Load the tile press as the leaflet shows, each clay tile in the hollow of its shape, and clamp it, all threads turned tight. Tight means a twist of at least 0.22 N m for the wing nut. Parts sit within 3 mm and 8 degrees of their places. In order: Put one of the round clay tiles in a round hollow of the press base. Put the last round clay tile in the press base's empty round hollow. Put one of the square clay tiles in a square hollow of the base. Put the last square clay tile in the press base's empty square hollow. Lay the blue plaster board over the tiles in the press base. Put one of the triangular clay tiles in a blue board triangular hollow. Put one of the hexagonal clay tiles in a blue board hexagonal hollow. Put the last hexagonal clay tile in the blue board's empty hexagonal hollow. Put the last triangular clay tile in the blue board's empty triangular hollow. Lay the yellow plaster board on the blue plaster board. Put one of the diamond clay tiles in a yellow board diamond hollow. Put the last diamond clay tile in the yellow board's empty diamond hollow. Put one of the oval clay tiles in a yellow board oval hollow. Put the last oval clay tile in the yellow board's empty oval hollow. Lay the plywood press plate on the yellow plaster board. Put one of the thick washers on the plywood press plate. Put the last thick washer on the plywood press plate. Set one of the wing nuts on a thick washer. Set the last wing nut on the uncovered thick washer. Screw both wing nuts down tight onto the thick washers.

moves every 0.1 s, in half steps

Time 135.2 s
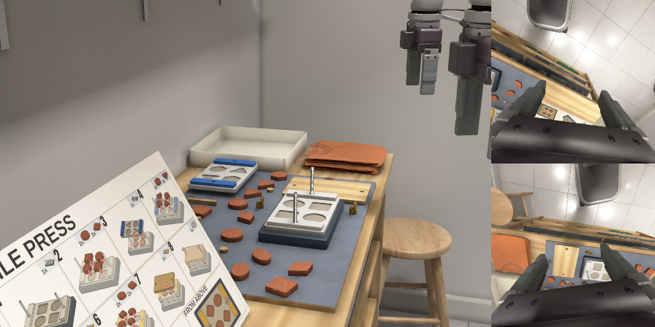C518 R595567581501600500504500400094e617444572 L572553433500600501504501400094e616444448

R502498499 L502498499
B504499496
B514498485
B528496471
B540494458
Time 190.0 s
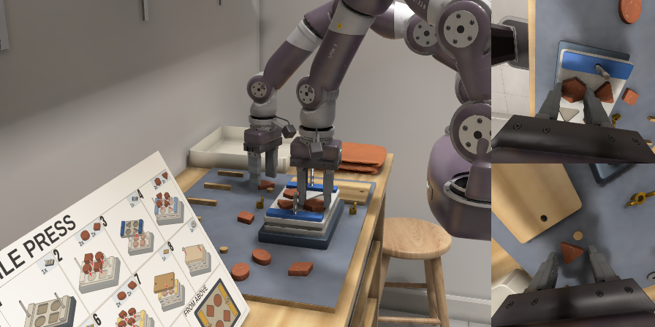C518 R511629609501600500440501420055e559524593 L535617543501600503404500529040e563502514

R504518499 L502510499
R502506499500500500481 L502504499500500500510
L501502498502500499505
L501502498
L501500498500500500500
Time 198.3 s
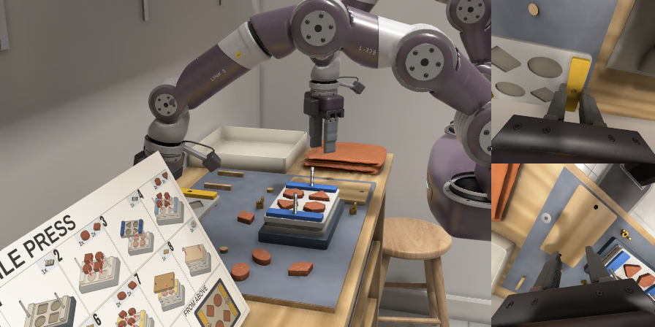C518 R546606600501600499548498412045e588495585 L460608509480598506471500404025e530522493

L595428537
L602444541
L609462544
L614478547
L616490546
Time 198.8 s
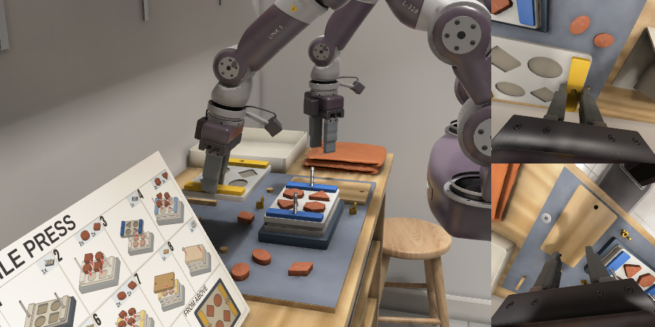C518 R545606600501600499548498412045e588496585 L487598520480598506471500404025e550502497

L611496545
L599500538
L583502532
L572502529
L565504526
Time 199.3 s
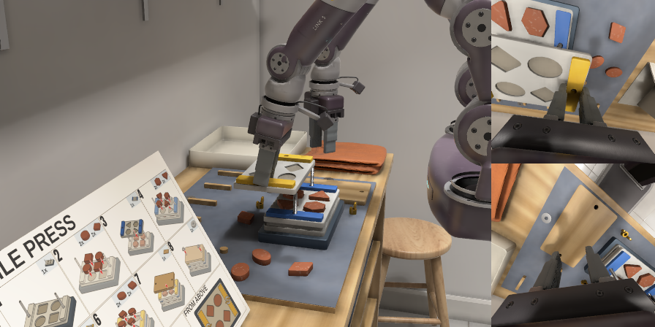C518 R545606600501600499548498412045e588496585 L510599529480598506471500404025e564495500

L562504525
L562506525
L553504521
L539504515
L523502508
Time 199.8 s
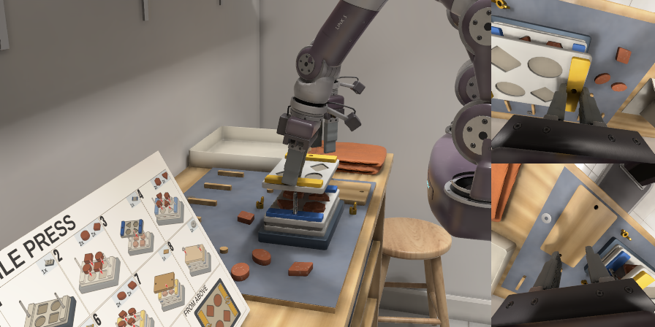C518 R546606600501600499548498412045e588496585 L523601534481598506471500404025e571494501

hold
hold
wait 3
L503498497
hold
hold
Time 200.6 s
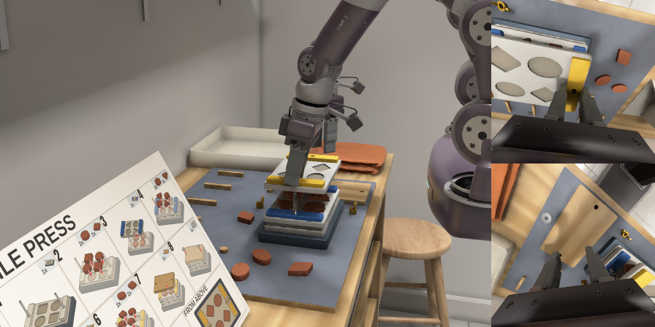C518 R545606600501600499548498412045e588496585 L523601534481598506471500404025e571494501

hold
L502498501504500499500
L502504501
L504508499
L504508499502500501500
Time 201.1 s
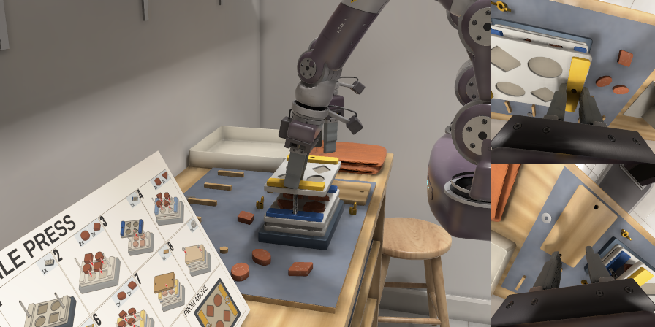C518 R545606600501600499548498412045e588496585 L523603534481598507471501404025e570494501

L502508499
L502508499
L502506499
hold
hold
hold
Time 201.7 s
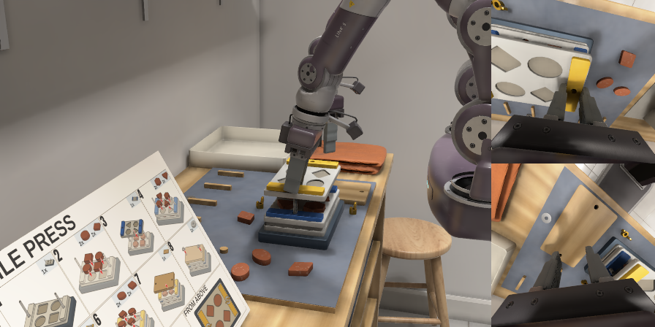C518 R545606600501600499548498412045e588496585 L523605534481598507471501404025e569495502

L504508499
L502522499
L502530501
L502530501
L504524499
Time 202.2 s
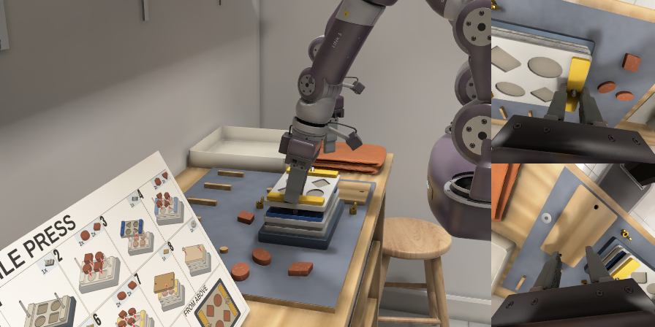C518 R545606600501600499548498412045e588496585 L523611534481598507471501404025e566498505

L504516499
L502508499
L502504499500500500510
hold
hold
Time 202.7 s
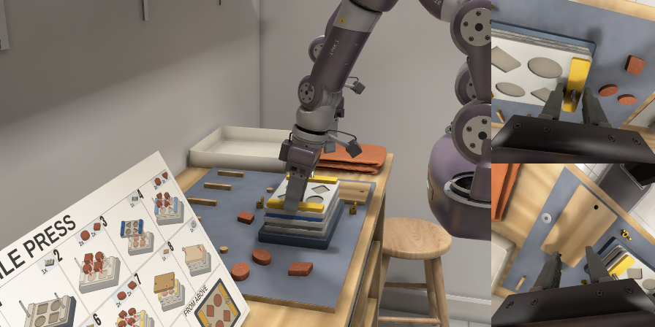C518 R546606600501600499548499412045e588496585 L523614534480598507471501404035e565500506

hold
L502496499
L502482499
L503464495
L502448483501496496500
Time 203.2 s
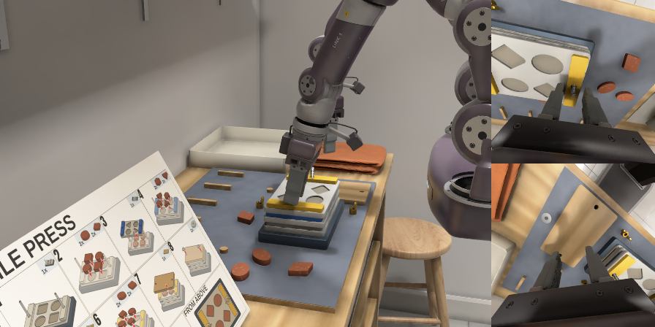C518 R545606600501600499548498412045e588496585 L523609533481598507471501404035e567498504

L503438466499490490500
L504450435496484486500
L504472406495480483513
L505500395495480483500
L506526403496482485500
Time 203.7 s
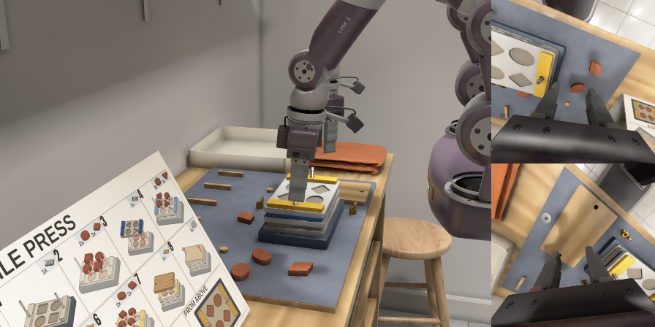C518 R545606600501600499548498412045e587496585 L524602513493600504486503401048e570492494

L505550426495486489500
L504566445496490493500
L504576462497494495500
L503576472497496497500
L503562481
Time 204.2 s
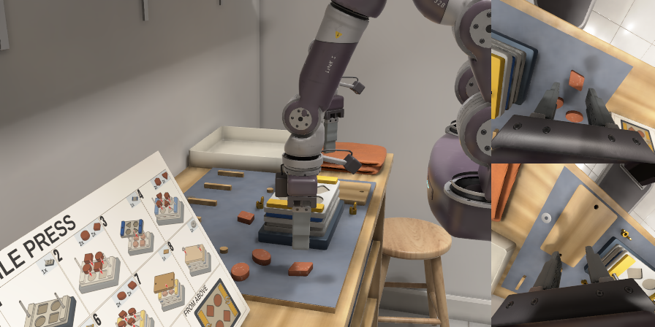C518 R545606600501600499548499412045e588496585 L524620502500600501493501400048e557500492

L503542487
L502520493
L503506497
hold
hold
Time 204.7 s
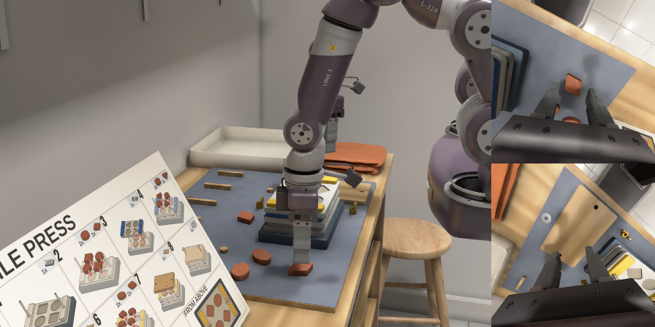C518 R545606600501600499548499412045e588496585 L524624500499600501493501400048e553504492

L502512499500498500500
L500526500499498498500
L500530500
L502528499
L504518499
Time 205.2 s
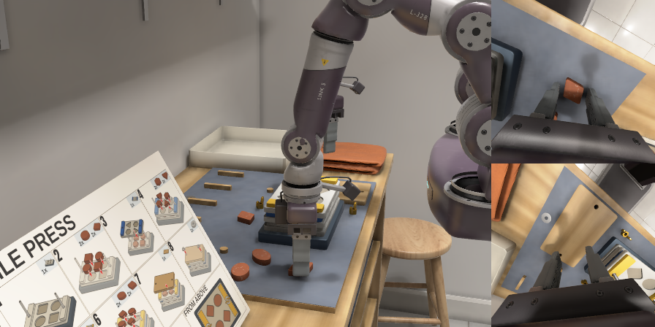C518 R545606600501600499548499412045e588496585 L524631500500600500494500400048e549508493

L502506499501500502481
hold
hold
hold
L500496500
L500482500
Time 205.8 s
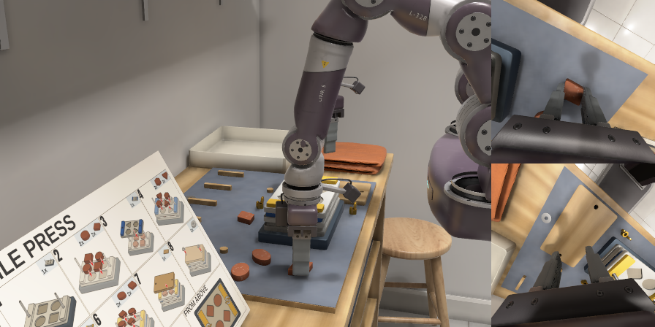C518 R545606600501600499548499412045e588496585 L524630500500600500494500400032e549509493

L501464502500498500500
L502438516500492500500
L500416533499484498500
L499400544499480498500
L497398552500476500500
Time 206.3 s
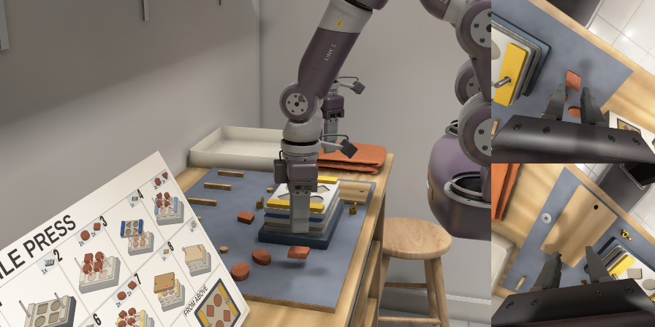C518 R546606600501600499548498412045e588496585 L524610508499600500506500400029e560498494

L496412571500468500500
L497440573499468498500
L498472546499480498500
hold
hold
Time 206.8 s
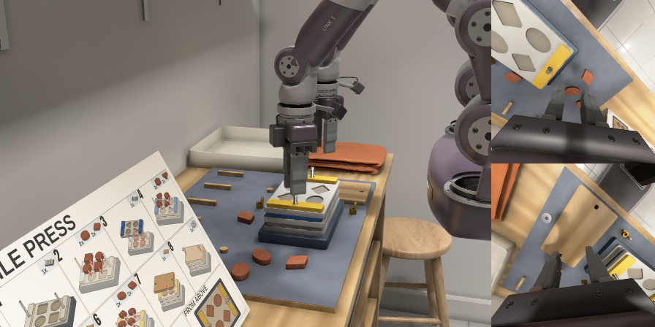C518 R545606600501600499548498412045e587496585 L523600519500600499524499403029e566494497

L503500497
L502512491500504500500
L502530483500508500519
L503550472500512500500
L503566464500514500500
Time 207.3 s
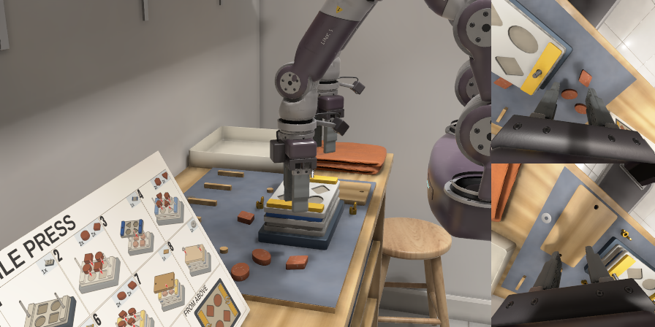C518 R545606600501600499548498412045e588496585 L523608515500600499517499402048e563496497

L501574458502516501500
L502572460502516501500
L504558468501514502500
L504540476501510502500
L503518487
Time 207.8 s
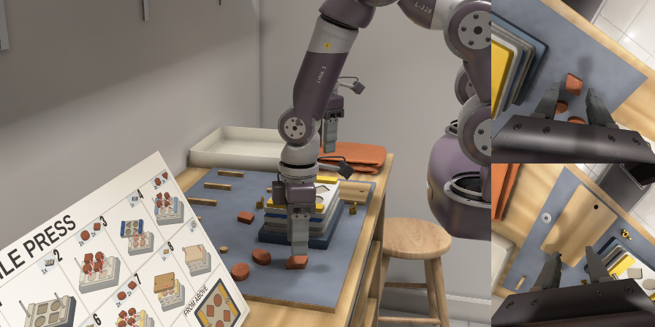C518 R545606600501600499548499412045e588496585 L523624507500600501506501400048e553504496

hold
hold
hold
hold
L500512500498500501500
L501524502
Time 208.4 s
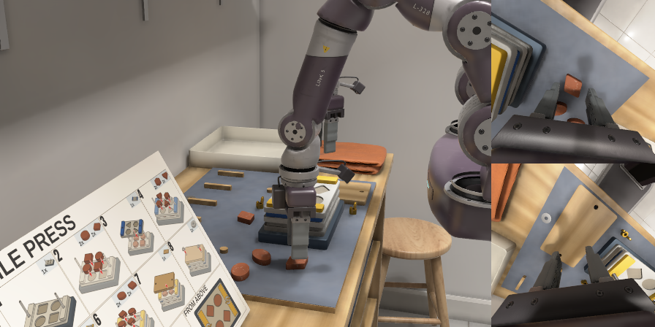C518 R546606600501600499548499412045e588496585 L523626507499600500506500400048e552505496

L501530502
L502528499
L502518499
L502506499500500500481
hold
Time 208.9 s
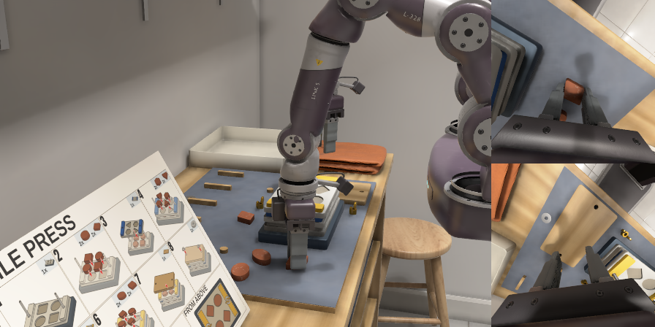C518 R545606600501600499548499412045e588496585 L523631507500600500506500400032e548509498

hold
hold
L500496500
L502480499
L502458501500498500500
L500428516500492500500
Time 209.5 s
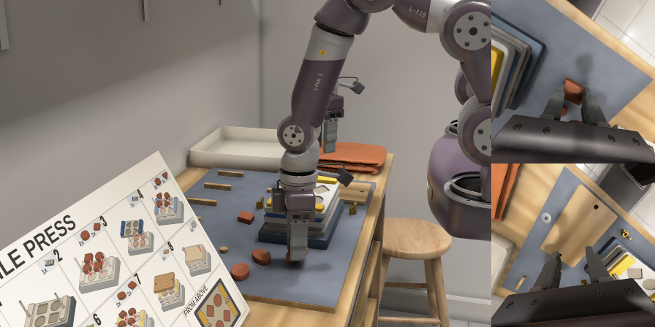C518 R545606600501600499548498412045e588496585 L523625507500600500507500400032e551506497

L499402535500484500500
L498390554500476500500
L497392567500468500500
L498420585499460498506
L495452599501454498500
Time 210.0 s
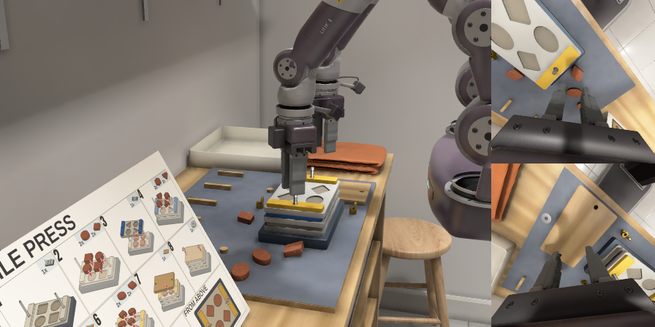C518 R546606600501600499548499412045e588496585 L522601525500600499534499406029e565495499

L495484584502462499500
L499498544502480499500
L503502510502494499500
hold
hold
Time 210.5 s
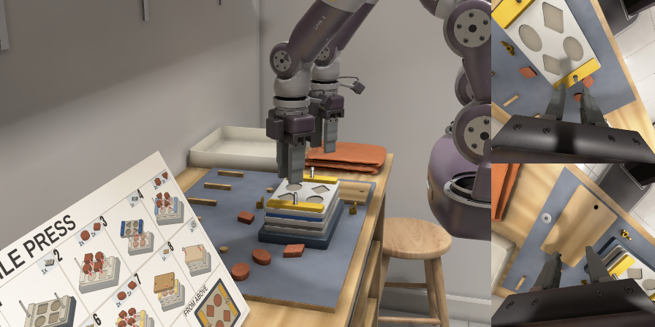C518 R546606600501600499548499412045e588496585 L522600533500600500547500412029e564496504

L500498500500500500500
hold
hold
L501498498500498500520
L504492491500488500500
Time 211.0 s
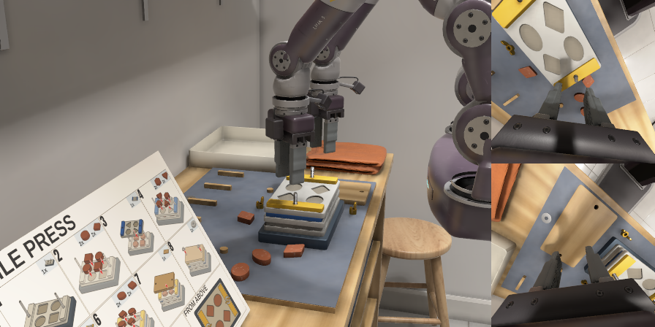C518 R545606600501600499548498412045e588496585 L522600533500600499548499412049e564496504

L504488482500474500500
L504486470501452502500
L504488462501436502500
L506502459500432500500
L504522462500436500500
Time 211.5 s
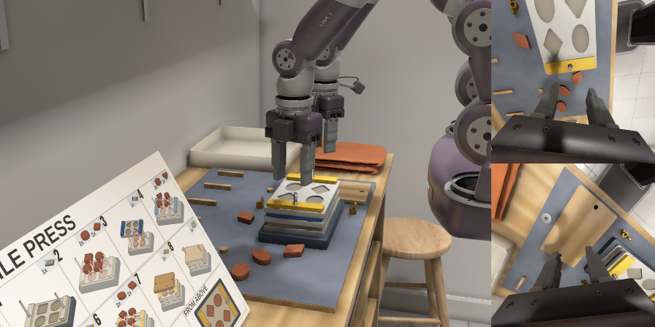C518 R546606600501600499548498412045e588496585 L522599524500600500584500446049e566494499

L504552468500448500500
L504576474500464500500
L504588482498478501500
L505586486499486502500
L504570491501492502500
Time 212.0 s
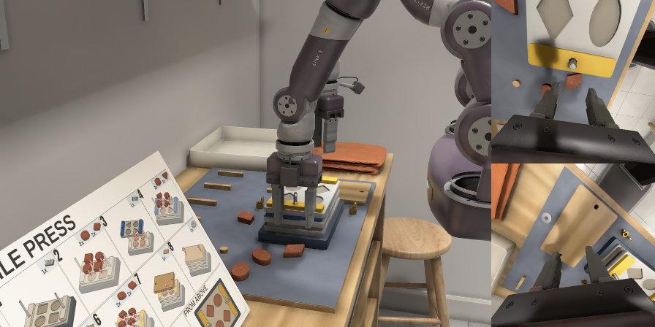C518 R545606600501600499548499412045e588496585 L523619519500600499596499471049e557502502

L502550493501494502500
L503524495
hold
hold
hold
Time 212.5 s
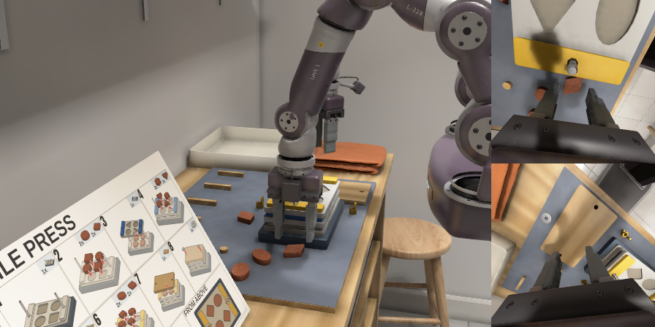C518 R546606600501600499548499412045e588496585 L523624518500600499596500473049e553506503

L501512502502502499500
L501526502
L502532499
L502528499
L502518499
